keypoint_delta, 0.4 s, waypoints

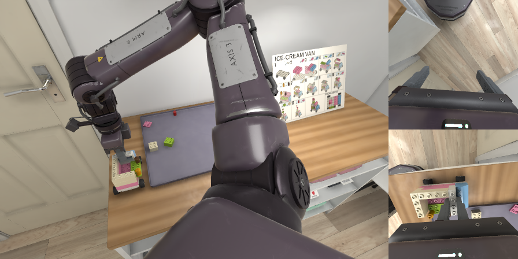R -230 454 364, 0 100 0, -30 0 95, 14. L -441 405 40, 0 100 0, -45 0 -89, 110. Base. Head -63 43. Camera 545, 0 68 73, 100 0 0

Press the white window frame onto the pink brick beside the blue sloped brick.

R499501500506500489500501508 L500500500500501500500500500 B500500500
